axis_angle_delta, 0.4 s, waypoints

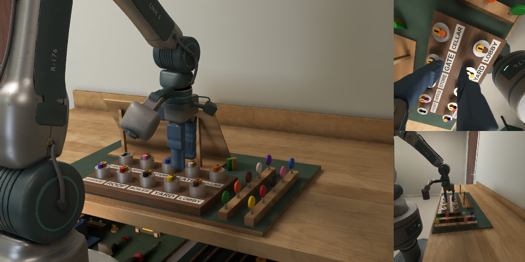R 423 134 89, 0 6 -100, -92 -40 -3, 35. Camera -228 -723 498, 61 74 -30, 76 -65 -5

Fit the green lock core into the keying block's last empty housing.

position: 11.4 0.9 0.2; rotation: 0.60 0.07 -0.80 27.7
